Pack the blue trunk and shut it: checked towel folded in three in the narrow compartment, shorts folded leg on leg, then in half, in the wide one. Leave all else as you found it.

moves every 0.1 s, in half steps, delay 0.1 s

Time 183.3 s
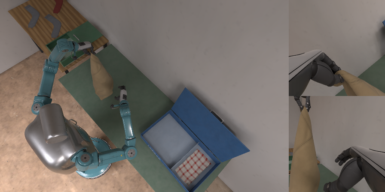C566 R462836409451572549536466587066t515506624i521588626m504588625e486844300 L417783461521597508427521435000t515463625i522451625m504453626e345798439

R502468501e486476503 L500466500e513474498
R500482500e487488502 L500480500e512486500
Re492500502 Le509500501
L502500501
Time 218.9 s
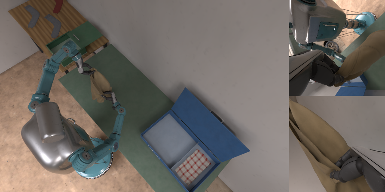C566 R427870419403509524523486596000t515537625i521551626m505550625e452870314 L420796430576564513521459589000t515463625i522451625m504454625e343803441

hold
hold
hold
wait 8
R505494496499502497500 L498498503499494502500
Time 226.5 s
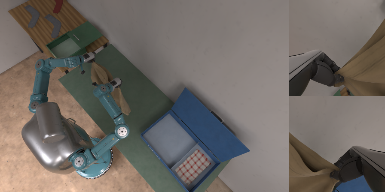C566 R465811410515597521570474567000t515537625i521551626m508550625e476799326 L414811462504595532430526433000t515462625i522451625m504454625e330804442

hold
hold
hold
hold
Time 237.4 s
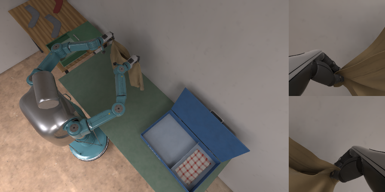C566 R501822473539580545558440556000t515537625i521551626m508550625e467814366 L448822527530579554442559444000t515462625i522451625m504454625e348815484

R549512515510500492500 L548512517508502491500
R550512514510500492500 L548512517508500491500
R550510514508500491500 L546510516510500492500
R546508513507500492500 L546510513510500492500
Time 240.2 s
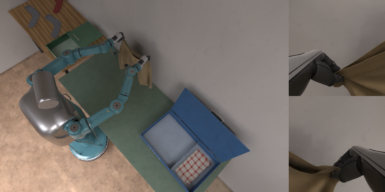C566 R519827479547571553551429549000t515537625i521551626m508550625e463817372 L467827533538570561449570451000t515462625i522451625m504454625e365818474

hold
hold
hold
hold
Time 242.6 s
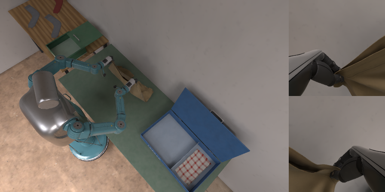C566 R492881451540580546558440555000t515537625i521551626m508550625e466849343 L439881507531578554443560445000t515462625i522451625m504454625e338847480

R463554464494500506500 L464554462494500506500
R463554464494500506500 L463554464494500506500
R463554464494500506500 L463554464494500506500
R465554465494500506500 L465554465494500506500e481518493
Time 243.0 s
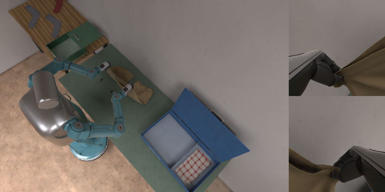C566 R484892444536583542560445558000t515537625i521551626m508550625e464854337 L431892499528582550440556442000t515462625i522451625m504454625e332852478

R465556465494500506500 L464554467494500506500e482518491
R465556465494500506500 L465556465494500506500e481520489
R465556465494500506500 L465556465494500506500e484522488
R465556465494500506500 L465554465494500506500e484520488
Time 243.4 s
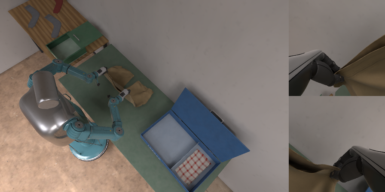C566 R476905436532586539562450560000t515537625i521551626m508550625e461859333 L423904492524585547438551440000t515462625i522451625m504454625e328856476

R465554465494500506500 L463554464494500506500e484520488
R463552464494500506500 L463554464494500506500
R461552463491500507500e489514484 L463552464493500508500
R462552461491500507500e489512484 L462552461493500508500
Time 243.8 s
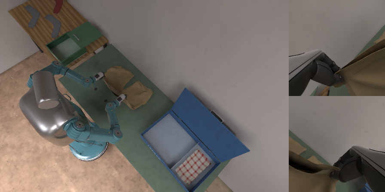C566 R468916428529589535564455562000t515537625i521551626m508550625e458863329 L415916484520588543436545438000t515462625i522451625m504454625e324861474

R462550461493500508500e487514483 L461550460493500508500
R459550459493500508500e486516480 L461548460493500508500
R459546459493500508500e486514480 L458546461493500508500
R457544458493500508500e485514482 L456544460493500508500
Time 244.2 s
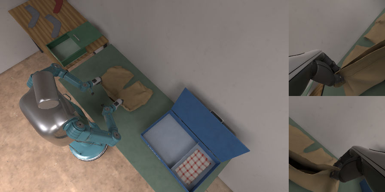C566 R459927420524592530567462564000t515537625i521551626m508550625e455866325 L406927476515591539433538436000t515462625i522451625m504454625e320864471

R457542458491500507500 L457542458490500508500
R456540457490500508500 L457542456490500508500
R456540457492500509500 L457540456492500509500
R454538456492500509500 L455538455492500509500e485512486
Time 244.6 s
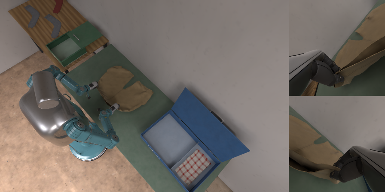C566 R450936411518595525569470566000t515537625i521551626m508550625e451869320 L396936466510594533431530434000t515462625i522451625m504454625e316868467

R455536455490500508500 L455536455490500508500e486510489
R455534455489500510500 L455534455490500508500e484510488
R455534455489500510500 L453534454489500510500e483512485
R455532455492500509500 L456530457491500511500e485510486
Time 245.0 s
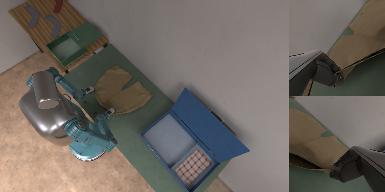C566 R440943401511598518570479568000t515537625i521551626m508550625e448871316 L386943456503596527430521432000t515462625i522451625m504454625e313870465

R459526459493500508500 L458526461492500509500e487510487
R467520469494500506500 L467520469494500506500e490506489
R478514478494500506500 L478514478495500504500
R490506489 L488508488
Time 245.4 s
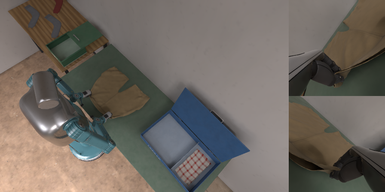C566 R432948394507599514571485569000t515537625i521551626m508550625e446872314 L379948450499597523429515432000t515462625i522451625m504454625e310871462

hold
hold
R500500500
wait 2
R500502500
hold
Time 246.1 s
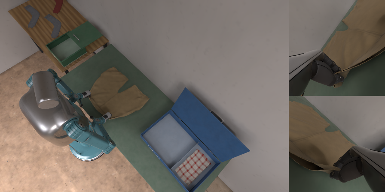C566 R432948393506599513571486569000t515537625i521551626m508550625e446872313 L378948449498597522429514431000t515462625i522451625m504454625e310872462

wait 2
L498502499t503471486i497518491m501507495
L497504498t501489495i498501499m500492500
L495504497t500511499i500484501m500481501
L493504496t500519500i500477500m499471502
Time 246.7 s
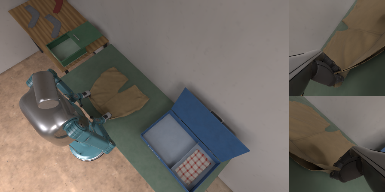C566 R432948393506599513571486569000t515537625i521551626m508550625e446872313 L378949449498597522429514431000t515461624i521448626m505449625e310872462

L493502496t501522500i500477499m499477500
L495500497t500514500i500486499m500488499
L495498497t500505500
L495498497i500499500m500501499
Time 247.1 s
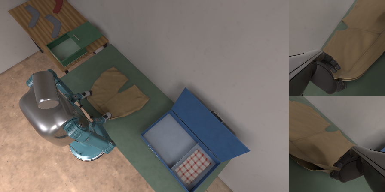C566 R432948393506599513571486569000t515537625i521551626m508550625e446872313 L377949448498597522429514431041t515482624i521425625m504425626e309872462

L496494495t500499500i500501500m500501500
L498492496t500499500
L497488498
L497484498
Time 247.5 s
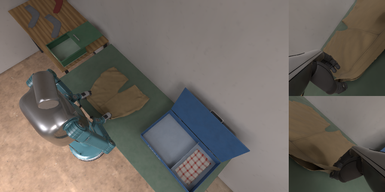C566 R432948393506599513571486569000t515537625i521551626m508550625e446872313 L376948447498597522429514432040t515481624i521426625m504426625e308871462

hold
hold
hold
L500478500493502500500
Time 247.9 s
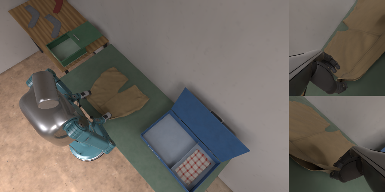C566 R432948393506599513571486569000t515537625i521551626m508550625e446872313 L375946447498597522429514431040t515481624i521426625m504426625e307871462

L498456503488504500500
R499500502 L498436508486506501500
L499422509483506501500e479452543
R500500500 L504416509483508501500e485448545
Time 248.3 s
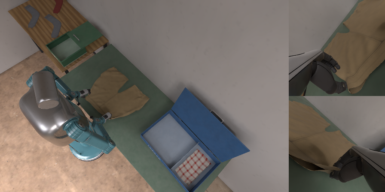C566 R432948394506599513571486569000t515537625i521551626m508550625e445872314 L375936448498599514426508433040t515481624i521426625m504426625e303864469

L508416514486508503500e490450541
L516418521489508503500e495452536
L523420528489508503500
L527424532492508502500
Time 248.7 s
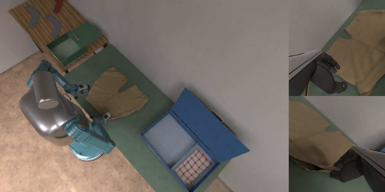C566 R432948393506599513571486569000t515537625i521551626m508550625e446872313 L377918451497600504422500437040t515481624i521426625m504426625e302853477

L531426537492508502500
L533430538493508503500
L533430538493510503500
L533430538492512505500
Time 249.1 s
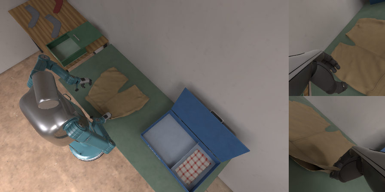C566 R432948393506599513571486569000t515537625i521551626m508550625e446872313 L384902458495600499419495442040t515481624i521426625m504426625e303844483

L534428537492512505500
L535428535494514506500e523454521
L535428535494516506500e524456519
L538428534495518509500e532460517
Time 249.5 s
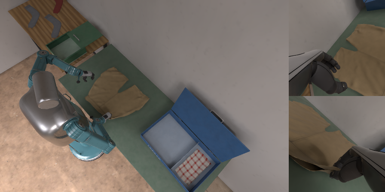C566 R432948393506599513571486569000t515537625i521551626m508550625e445872314 L391887466491599495414489451040t515481624i521426625m504426625e308834487

L538432530495520509500e538464514
L539434528495520509500
L537442524498520508500
L530454520499518506500
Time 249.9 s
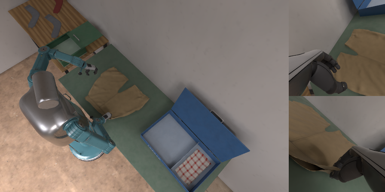C566 R432948393506599513571486569000t515537625i521551626m508550625e445872314 L399872472484598493408482464040t515481624i521426625m504426625e316827489

L520468514499512506500
L509484508
L502494504500502500500
L500500500
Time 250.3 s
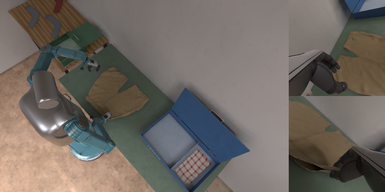C566 R432948393506599513571486569000t515537625i521551626m508550625e445872314 L403866475480598494406479472040t515481624i521426625m504426625e320825490

hold
hold
hold
L500502500
R500498500e506502501 L500506500e503512499
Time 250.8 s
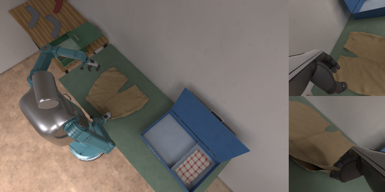C566 R432948393506599513571486569000t515537625i521551626m508550625e445872314 L403866475480598494406479472040t515481624i521426625m504426625e320825490

Re509508501 L500512500e503526499
Re508512498 L500518500e503534499
Re509516496 L500522500e503536499
Re509520496 L500528500e504540500
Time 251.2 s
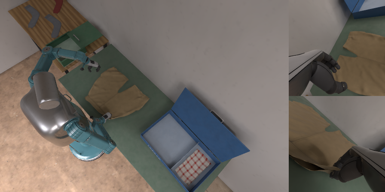C566 R432948393506599513571486569000t515537625i521551626m508550625e447874313 L403870475480598494406479472040t515481624i521426625m504426625e320832490

R500498500e512524495 L500532500e504546500
Re512526495 L500534500e504550500
Re512530495 L500538500e504552500
Re514532497 L500542500e506554501
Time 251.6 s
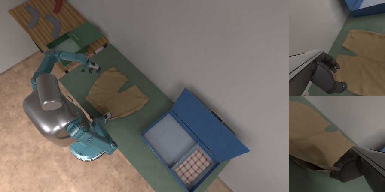C566 R432948394506599513571486569000t515537625i521551626m508550625e450880312 L403878475480598494406479472040t515481624i521426625m504426625e321842490

Re514534497 L500542500e505554503
Re513534498 L500544500e505554503
Re513534498 L500544500e506554501
Re512534500 L500542500e506554501
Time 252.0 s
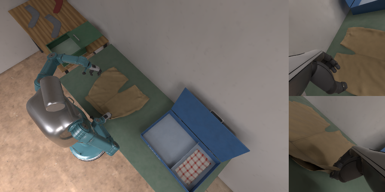C566 R432948393506599513571486569000t515537625i521551626m508550625e453887311 L403887475480598494406479472040t515481624i521426625m504426625e322854490

Re512534500 L500540500e505552503
Re511534502 L500538500e507550504
Re511532502 L500536500e505548503
R500502500e510528503 L500530500e506542501
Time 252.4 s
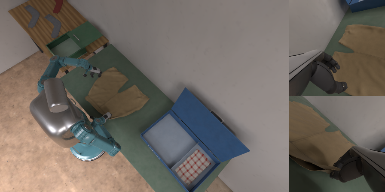C566 R432948394506599513571486569000t515537625i521551626m508550625e455894311 L403895475480598494406479472040t515481624i521426625m504426625e323865491

Re507524504 L500526500e506536501
Re505520503 L500522500e504530500
L500516500e504524500
R500502500 L500510500e503518499
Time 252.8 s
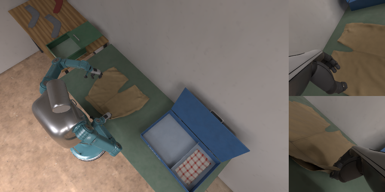C566 R432948394506599513571486569000t515537625i521551626m508550625e456899312 L403900475480598494406479472040t515481624i521426625m504426625e324872491

Le501512498
hold
hold
hold
L518504497501502498500t500499500m500501500
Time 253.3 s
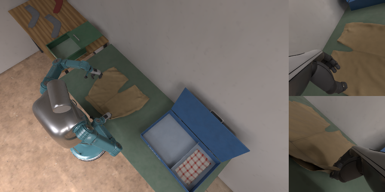C566 R432948394506599513571486569000t515537625i521551626m508550625e457899312 L403900475480598494406479472040t515481624i521426625m504426625e324873491

L539506493499506497500t500494499i500504499m500503499
L561508492500512496500t500498500i500502500m500502500
L576510489501514494500t500495500i500503500m500502500
L582510488502514492500t501489498i500507499m500504499
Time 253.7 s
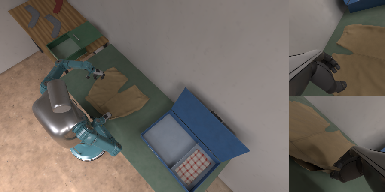C566 R432948394506599513571486569000t515537625i521551626m508550625e457899312 L413902473482598495404482478035t515478624i521428625m504428625e334875489

L582510488501514491500t500501500i500499500m500499500
L582510488501514491500m500499500
L582510488501516491500i500496501
L582510488502516492500
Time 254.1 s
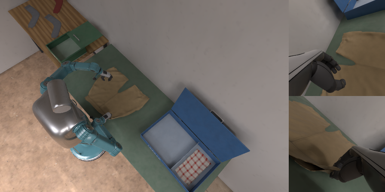C566 R432948394506599513571486569000t515537625i521551626m508550625e457899312 L430904471487599497402487488033t515477624i521428625m504428625e348876485

L581510490502514492500
L581512490501514491500
L582510488501514491500
L582510488501514491500
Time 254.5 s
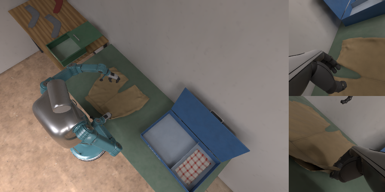C566 R432948394506599513571486569000t515537625i521551626m508550625e457899312 L448906468492600499400492499035t515478624i521428625m504428625e361875479

L582510488502516492500
L576510489501514494500
L569508490500512493500
L555506493500510493500
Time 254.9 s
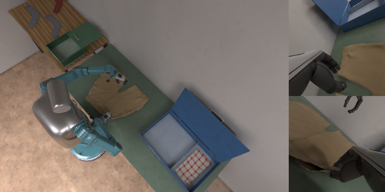C566 R432948394506599513571486569000t515537625i521551626m508550625e457899312 L465908466497600500401497510035t515478624i521428625m504428625e374871469

L537504496501506494500
L520502498
hold
hold
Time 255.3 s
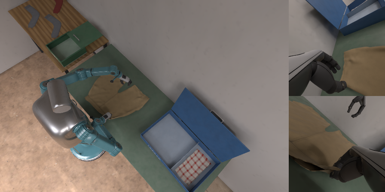C566 R432948394506599513571486569000t515537625i521551626m508550625e457899312 L472909465500600500401500513035t515478624i521428625m504428625e378870466

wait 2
L499500502
L498500503 B500500499
R501500503 L498500503 B500500498
R500500504500498500500 L498500503 B499501497
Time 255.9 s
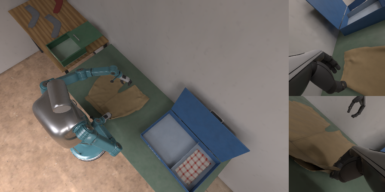C566 R432948393506599513572486569000t515537625i521551626m508550625e456899312 L472909465500600500401500513035t515478624i521428625m504428625e378870466

R500500504 L497500505 B499501496
R498500503500498500500 L494500506500498500500 B500501496
R500500504500498500500 L496500507 B500501496
R501500505500498500500 L497500510500498500500 B499501495
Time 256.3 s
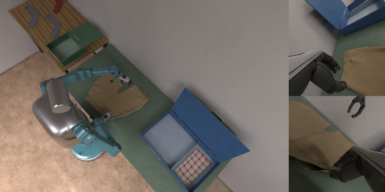C566 R432948394506599514571486569000t515537625i521551626m508550625e455899311 L472909465500600500401500514035t515478624i521428625m504428625e378870467

R501500505500498500500 L494500510500498500500 B499501494
R501500505500498500500 L492500509500496500500 B499501493
R500500507500496500500 L493500512 B499502493
R500500507500496500500 L492500514500496500500 B499502492
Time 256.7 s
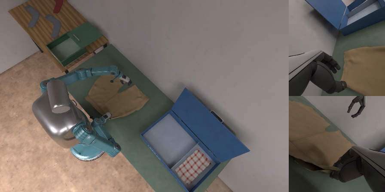C566 R432948393506599513571486569000t515537625i521551626m508550625e454899310 L472909465500600500401500514035t515478624i521428625m504428625e378871468

R499500509500496500500 L492500514500496500500 B499502491
R501500510500496500500 L492500514 B499502491
R501500510500496500500 L492500514500496500500 B499502491
R501500510500496500500 L490500517500496500500 B499502490
